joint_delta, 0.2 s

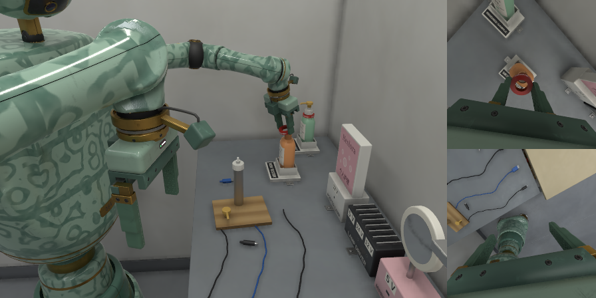R joints 118 52 -91 120 -112 119 -152, 401 -216 344, 0 0 -100, 0 -100 0, 110. L joints 84 67 -82 89 99 -97 -79, 528 481 179, 17 21 -96, 74 -67 -1, 42. Torso joints 317. Base. Camera 599 -565 637, -23 86 -46, 97 25 -3

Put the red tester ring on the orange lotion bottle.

R501500500500500501499500 L516506465522451532516490 T499 B500500500
